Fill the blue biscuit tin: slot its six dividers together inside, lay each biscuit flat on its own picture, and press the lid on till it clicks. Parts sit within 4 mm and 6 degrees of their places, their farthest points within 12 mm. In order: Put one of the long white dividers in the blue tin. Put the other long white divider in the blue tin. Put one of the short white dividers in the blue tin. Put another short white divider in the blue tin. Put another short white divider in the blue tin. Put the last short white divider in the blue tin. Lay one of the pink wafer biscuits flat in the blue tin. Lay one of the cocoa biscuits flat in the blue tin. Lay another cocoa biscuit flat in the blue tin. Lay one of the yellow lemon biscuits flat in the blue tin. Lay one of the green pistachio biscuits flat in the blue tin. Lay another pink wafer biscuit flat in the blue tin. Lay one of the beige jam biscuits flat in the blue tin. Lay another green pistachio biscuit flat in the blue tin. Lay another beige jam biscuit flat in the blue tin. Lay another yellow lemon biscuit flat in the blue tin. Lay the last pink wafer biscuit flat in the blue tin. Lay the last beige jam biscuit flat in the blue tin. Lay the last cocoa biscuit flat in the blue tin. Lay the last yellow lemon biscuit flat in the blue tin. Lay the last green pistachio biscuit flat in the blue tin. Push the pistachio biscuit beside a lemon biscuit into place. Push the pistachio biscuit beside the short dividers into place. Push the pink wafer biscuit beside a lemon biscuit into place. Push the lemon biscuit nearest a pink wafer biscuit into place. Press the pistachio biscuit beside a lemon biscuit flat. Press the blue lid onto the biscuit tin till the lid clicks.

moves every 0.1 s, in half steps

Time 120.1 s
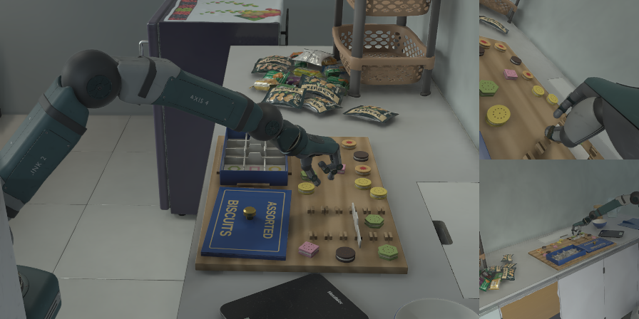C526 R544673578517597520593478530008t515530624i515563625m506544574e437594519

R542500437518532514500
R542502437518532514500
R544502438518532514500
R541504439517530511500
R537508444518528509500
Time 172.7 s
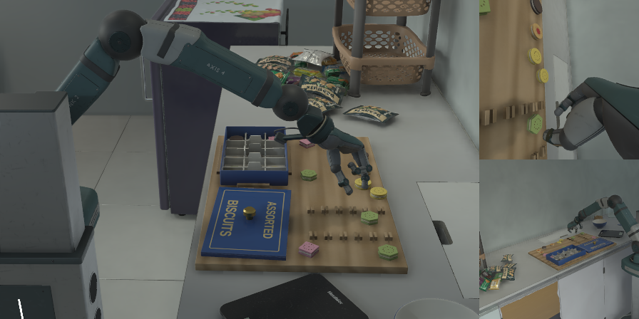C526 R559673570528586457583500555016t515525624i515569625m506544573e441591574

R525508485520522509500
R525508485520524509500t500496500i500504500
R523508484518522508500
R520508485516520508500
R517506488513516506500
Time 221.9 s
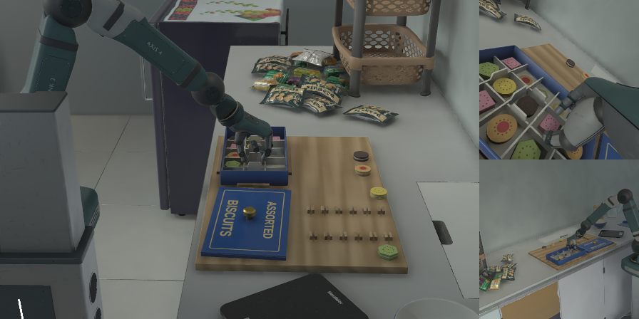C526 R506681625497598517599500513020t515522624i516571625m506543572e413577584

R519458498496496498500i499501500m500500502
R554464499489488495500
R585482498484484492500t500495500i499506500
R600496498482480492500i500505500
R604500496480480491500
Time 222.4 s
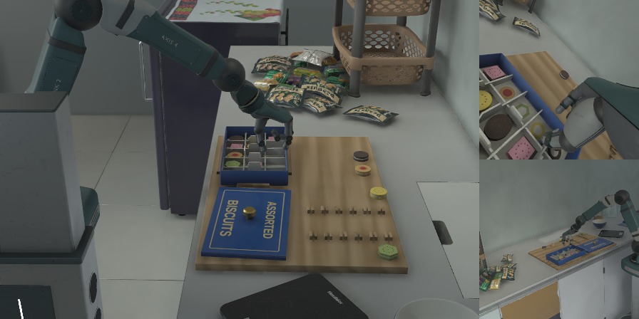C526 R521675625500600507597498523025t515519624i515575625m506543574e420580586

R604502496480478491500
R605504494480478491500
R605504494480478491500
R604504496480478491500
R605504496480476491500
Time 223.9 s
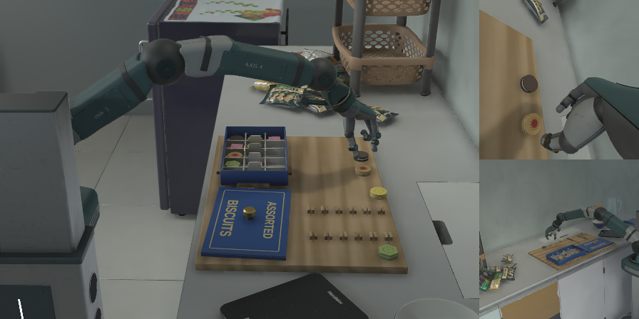C526 R573676621518595475581500559028t515517624i515577625m506543574e457611593

hold
R497514501
R496530500
R496542500
R496544500
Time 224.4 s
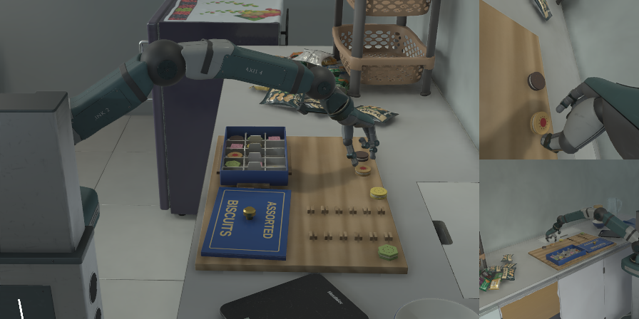C526 R572682621518595476581500559028t515517624i515577625m506543574e458611593

R497538501
R499528502
hold
R500506500
R500500500
Rt500513500i500488500
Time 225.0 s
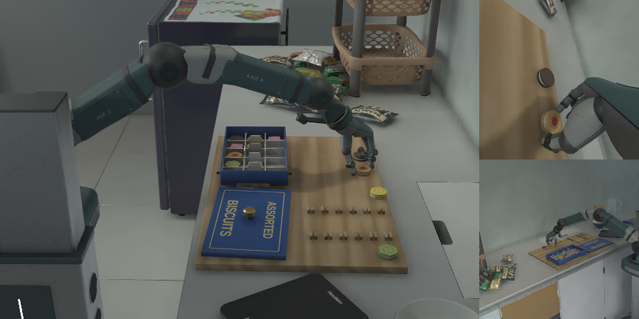C526 R572687622518595476581500559028t515517624i515577625m506543574e459613593

hold
Rt500513500i500487500
Rt501502499i501496499m500500499
R500488500m500500498
R500466500m500500497
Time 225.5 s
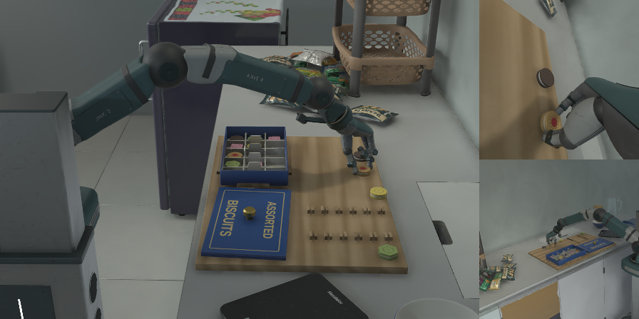C526 R572687622518595476581500559020t515522625i515571626m507543574e458612593

R491440505500498500500t500503499m500500497
R474424512500496500500
R450434527500494500500
R425462542500490500500
R409488552500486500500
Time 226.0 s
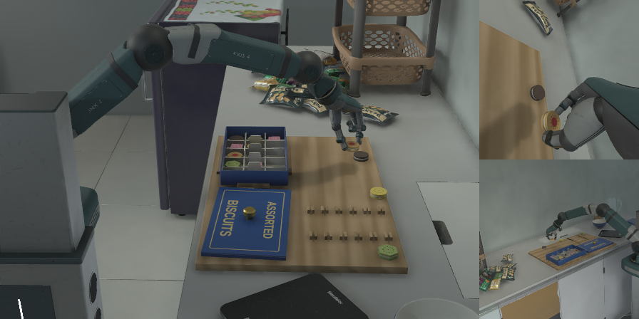C526 R562672627519595476578500563019t515523624i515570626m507543571e449601593

R403498556500486500500
R400500557500486500500
R400500557499484502500
R402500558499484502500
R402500558499484502500t501504499m500500499
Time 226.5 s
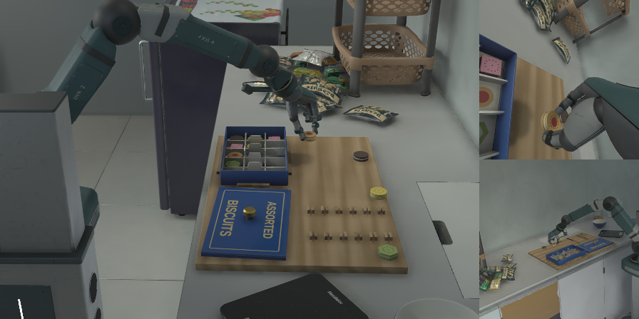C526 R540672639523595478570500572019t515523624i515570626m507543571e433588595

R408506556499484502500
R415512551500484500500
R437524539500488500500
R466534521
R489540510
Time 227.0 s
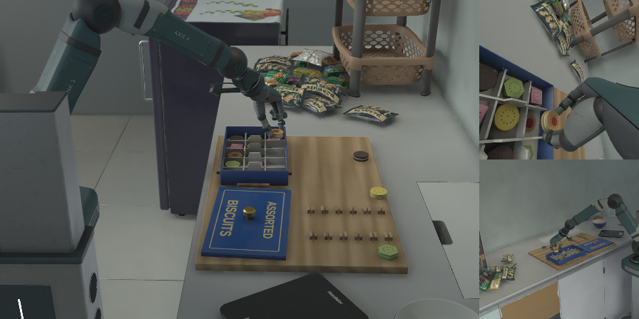C526 R519676651526595481560500580018t515524624i515570626m507543570e425584596

R498538504
R499526502
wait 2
R500500500500500500500
hold
R500500500t500501500i500498500
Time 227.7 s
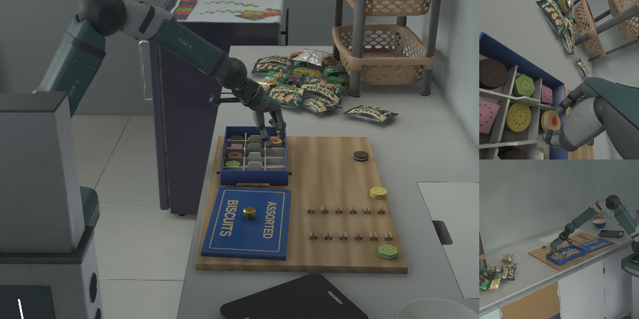C526 R519682652525595481560500580018t515524624i515570626m507543570e427585598

Rt500499500i500500501
Rt500498500i500502500
Rt500496500i500504500
hold
Rt500498500i500503500m500500501
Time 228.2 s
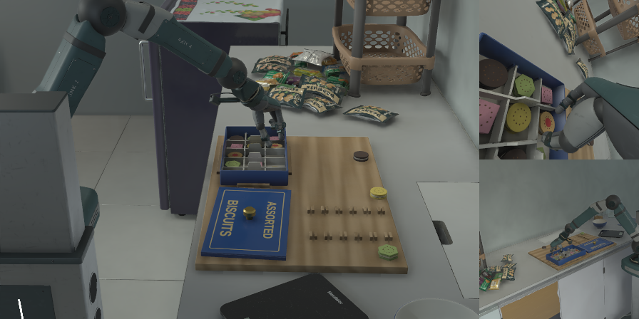C526 R519682652525595481560500580023t515521624i515574626m507543570e427585598

hold
hold
R500488500m500500501
R500468500
R517458497m500500501
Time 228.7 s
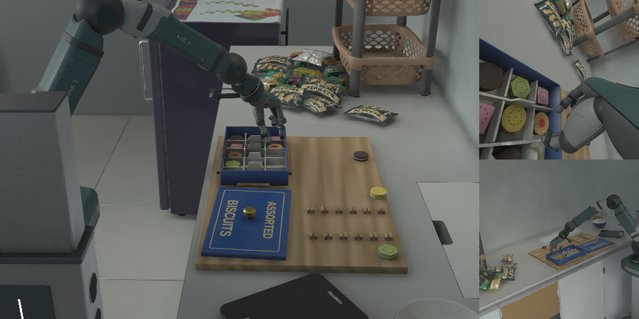C526 R519678652525595481560500580024t515520624i515575626m507543571e426584597

R553466491498504499500t500499500m500500502
R584482486498508499500t500497500i500502499m500500502
R599496482499508497500m500500502
R602502479499508497500i500501500
R602504479499508497500
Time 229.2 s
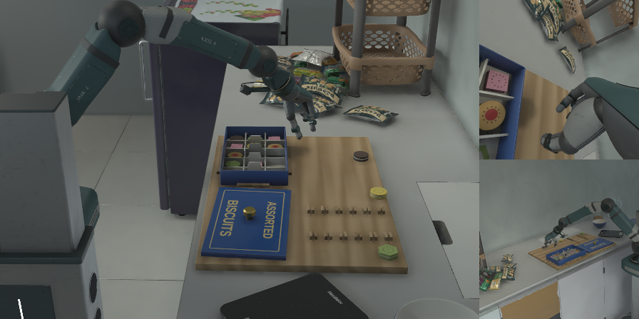C526 R542675648525594478565500576028t515517624i515577625m507543574e436591599

R605504478499506497500
R604504480497506496500
R602504479497506496500m500500501
R597504481500506496500
R580502484500504496500
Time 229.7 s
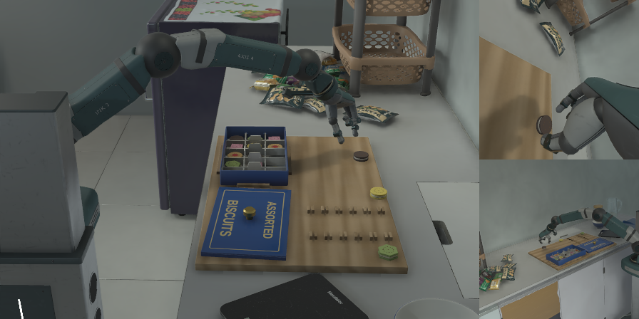C526 R567676643525594476569500572028t515517624i515577626m507543574e454609601

R559500488499502497500
R536500493
R517500497
R503498499501500498500
R498498499
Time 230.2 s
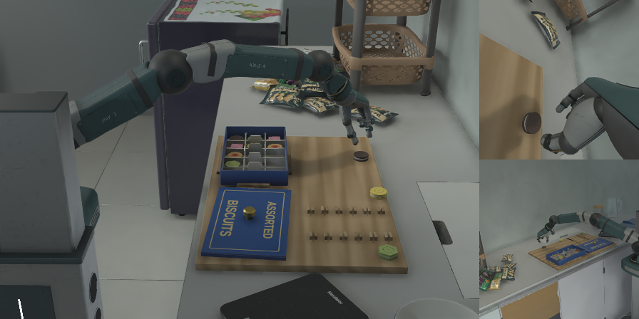C526 R574676642526593475570500572028t515517624i515577626m507543574e460619601

hold
hold
R500514500
R500528500
R500542500
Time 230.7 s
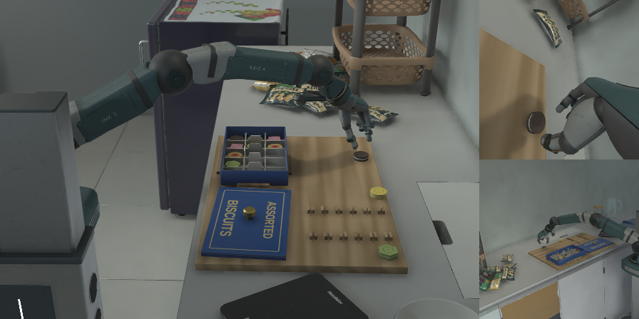C526 R574680642526593475570500572028t515517624i515577626m507543574e460619601

R499546502
R499540502
R500528500
R500514500
hold
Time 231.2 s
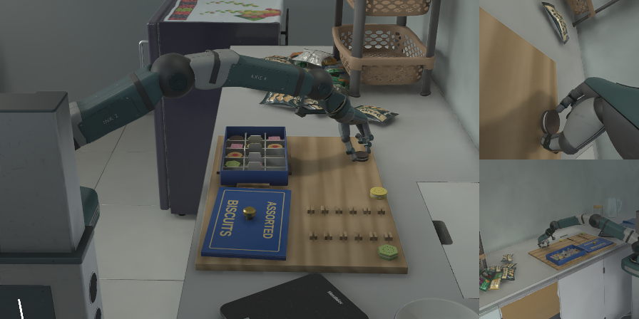C526 R574688642526593475570500572028t515517624i515577626m507543574e461621602

hold
Rt500505501i500493500
Rt500511501i500487500
Rt500511501i500487500
Rt500502500i500496500
R500496500t501502498i501496498m500500498
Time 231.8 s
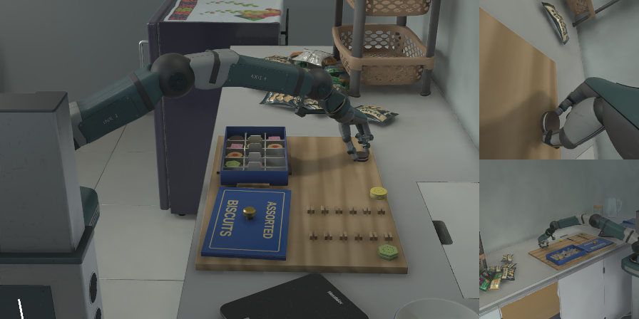C526 R574687642526593475570500572020t515522626i515570627m507543574e461621602

R500478500t501502498m500500497
R496454498
R484430492i500498500m500500497
R466424482
R438446467
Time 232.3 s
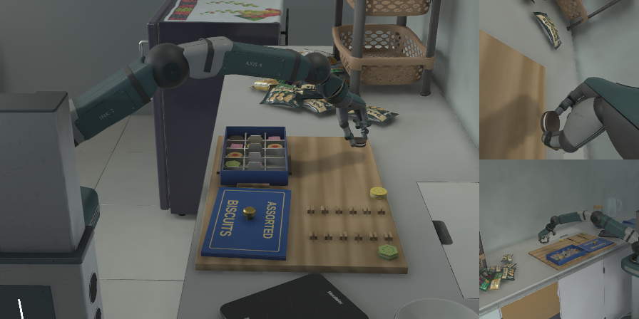C526 R571675640526593475570500572020t515521624i515569626m507543570e457613600

R415476456500502500500
R402494450t500504500i500497499
R400500449
R401502447499502502500
R401500447499502502500
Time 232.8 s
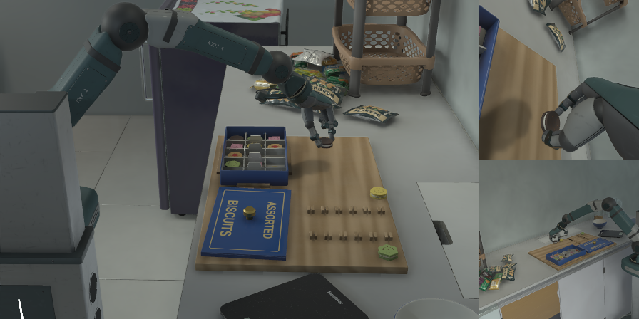C526 R547672628527593474571499571019t515522624i515569625m507543570e437590592

R401500447499502502500
R401502447499502502500
R407504450499504502500
R416510454
R440524468
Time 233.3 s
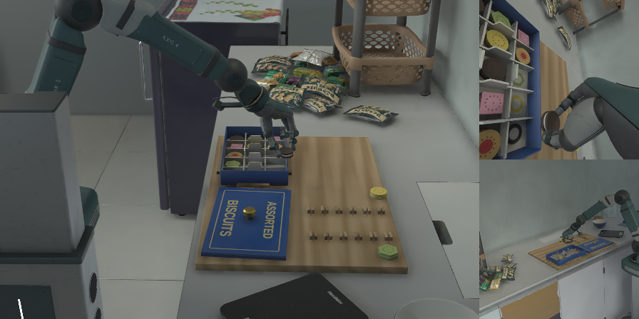C526 R522673615526593474572499569019t515522624i515569625m507543570e417578584

R469538481
R490540493
R499534497
R500520500
R500508500500500500500
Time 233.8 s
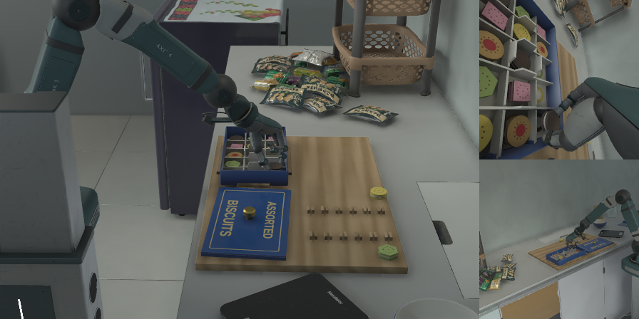C526 R518681613526593473573500569019t515523624i515569625m507543570e418578584

R500500500
hold
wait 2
Rt499501500i500498500
Rt501500500i500501500
Rt500498500i500502500
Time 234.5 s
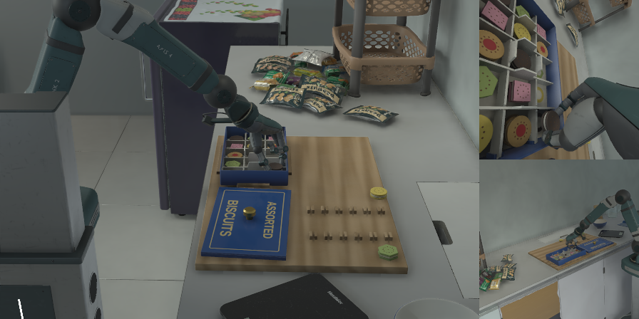C526 R518681613526593473573500569019t516522624i515570625m507543570e418578584

Rt500496500i500504500
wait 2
Rt499496500
Rt499495500i500501500
hold
Rt499494500
R501488498t499496501i500499500
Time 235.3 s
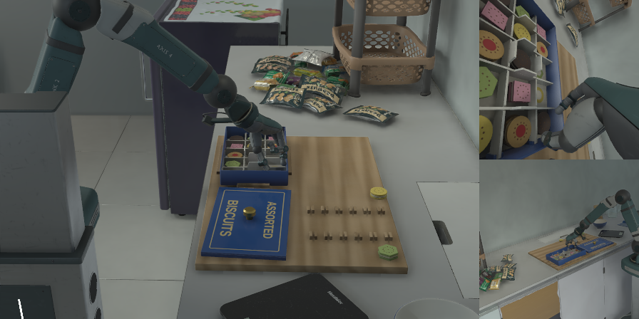C526 R518681613526593473573500569023t516521624i515573625m507543570e418578584

R504466497
R527458490500502500500t498497501
R565472480498506499500t498500500i500501500m500500501
R596492470498508499500t500499500i500505500m500500502
R608502462497508496500t500500499m500500503
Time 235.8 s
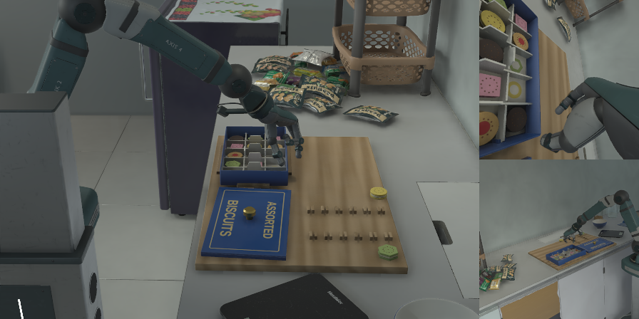C526 R529675609525592471575501566026t515517625i515573625m507543571e423580584

R608502462497508496500m500500503
R608502462497506496500
R610504463497506496500
R608504462498506495500
R606504463498504495500
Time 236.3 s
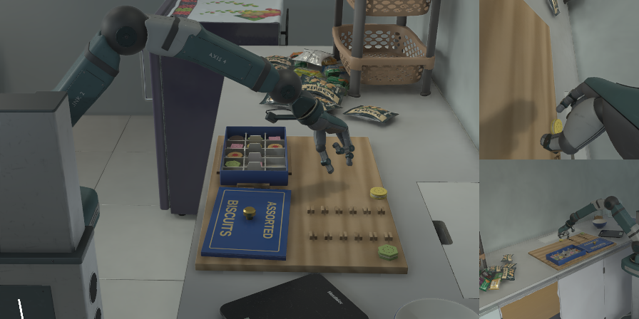C526 R557675600525591467579501561028t515517624i515577625m507543574e443593584

R603504464497504496500
R590504469497502496500
R566502478497502496500
R540500486
hold
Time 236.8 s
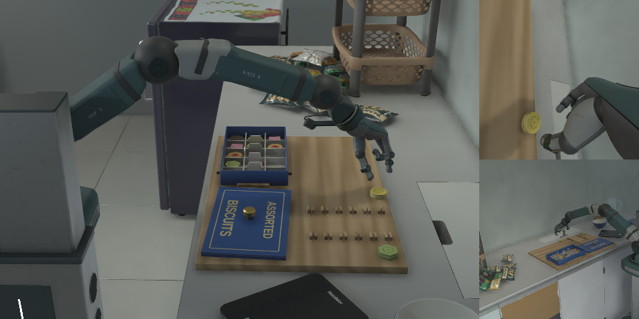C526 R577676593525590465581501559028t515517624i515577625m507543574e457607582

hold
hold
hold
hold
R497512501
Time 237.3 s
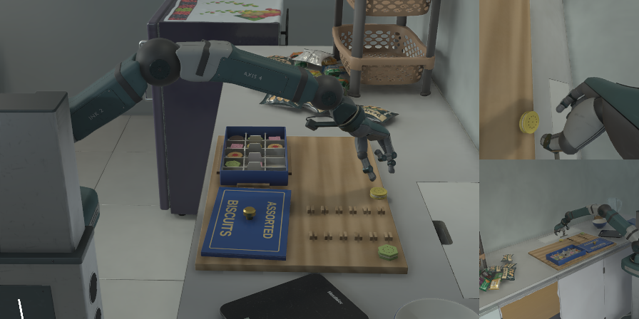C526 R577676593526590465581500559028t515517624i515577625m507543574e457607582

R496528500
R496542500
R494546499
R496538500
R497528501
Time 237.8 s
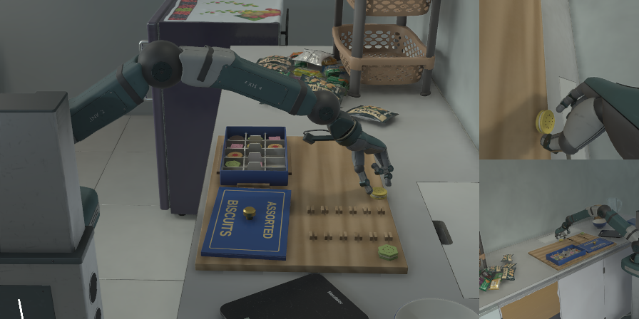C526 R576685593526590465581500559028t515517624i515577625m507543574e458609583

R500514500
R500506500
hold
Rt500512500i500488500
hold
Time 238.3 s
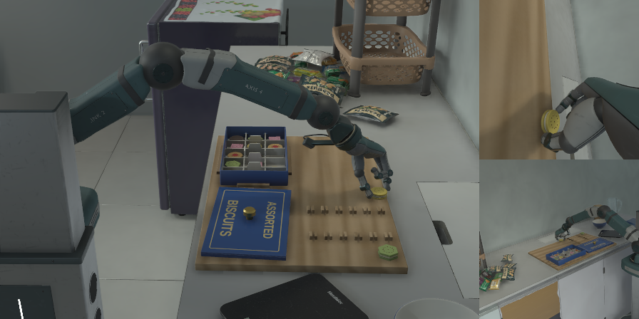C526 R576688593526590465581500559021t515521624i515572626m507543574e458609583

Rt500511500i500488500
Rt501500500i501497499
Rt501501499i501497498m500500498
Ri501497499
R500488500m500500497
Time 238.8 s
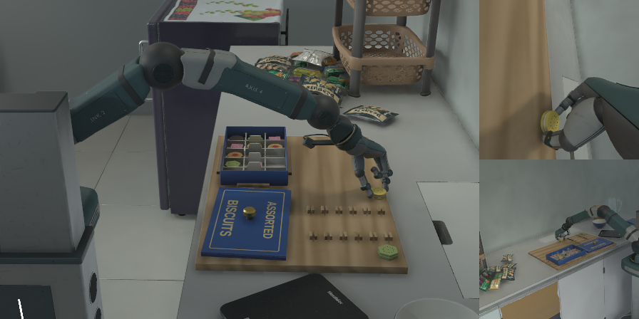C526 R576687593526590465580500559020t515522624i515570625m507543572e458609583

R500466500t500504500i500497500
R494442504
R482424511500498500500
R458434524500496500500
R431462538500492500500
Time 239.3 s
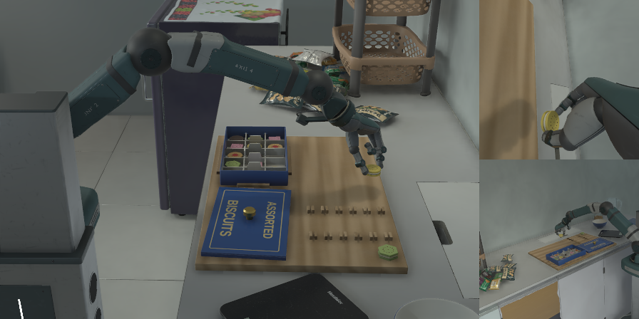C526 R570673597527590465579500561019t515522625i515570626m507543571e452602583

R414488548500490500500
R407498552500488500500
R406500551500488500500
R407500553500486500500
R407500553499486502500
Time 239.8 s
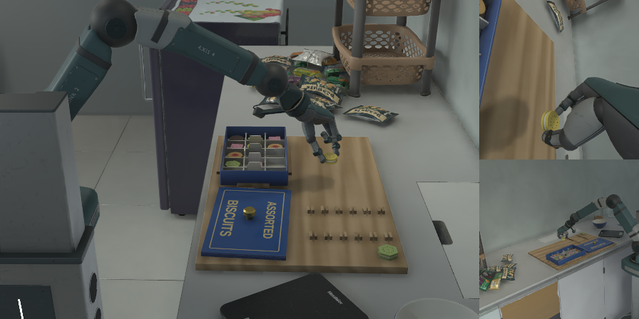C526 R547672610532589468572499569019t515523625i515570625m507543571e435587585

R407500553499486502500
R407500553499486502500
R406500555500484500500
R414506552500486500500
R424516544499488502500
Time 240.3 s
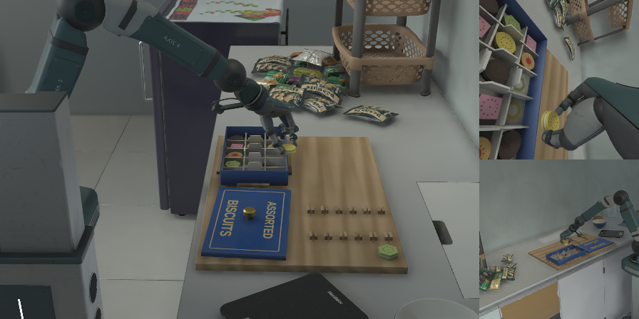C526 R525672621536589472563499578019t515523625i515570625m507543571e420579586

R447528533499490502500t500504499i501496499m500500499
R474534519
R491536509
R498536504
R499526502
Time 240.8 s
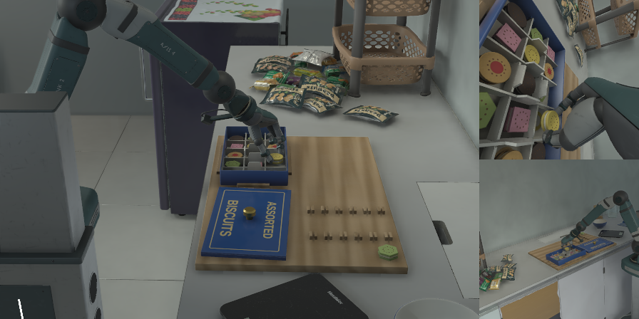C526 R518681626536589473560500580018t515523624i516569625m507543570e419580588

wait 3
R500500500t500501500i500498500
Rt500499500i500501500
Rt500498500i500502500
Rt500496500i500504500
hold
